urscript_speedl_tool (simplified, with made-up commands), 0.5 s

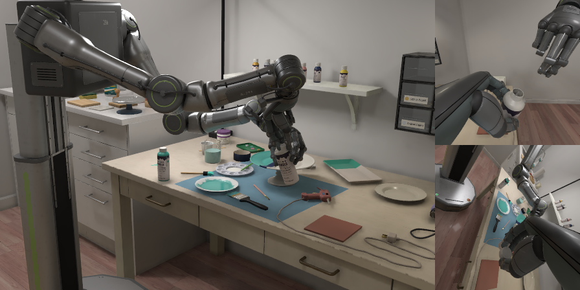R 200 373 1333, 34 94 4, -41 10 91, 21, tips 18 35 148, 29 73 149, 7 74 149, -12 52 67, -26 50 60. L 225 459 1458, -4 74 -67, -87 30 39, 40, tips 19 -23 148, 29 -80 149, 7 -81 150, -12 -51 66, -26 -50 60. Camera 682, 0 27 96, 100 0 0

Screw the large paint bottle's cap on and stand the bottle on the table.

right: speedl(in_tool([0.001, -0.002, 0.000, 0.00, 0.00, 0.00]), a=5)
right: rq_move(244)
right: set_thumb([0.000, 0.000, 0.000])
right: set_index([0.000, 0.000, 0.000])
right: set_middle([0.000, -0.003, -0.001])
right: set_ring([0.000, 0.000, 0.000])
right: set_little([0.000, 0.000, 0.000])
left: speedl(in_tool([0.104, -0.080, 0.123, -0.07, 0.06, 0.05]), a=5)
left: rq_move(199)
left: set_thumb([0.000, 0.000, 0.000])
left: set_index([0.000, 0.000, 0.000])
left: set_middle([0.000, 0.000, 0.000])
left: set_ring([0.000, 0.000, 0.000])
left: set_little([0.000, 0.000, 0.000])
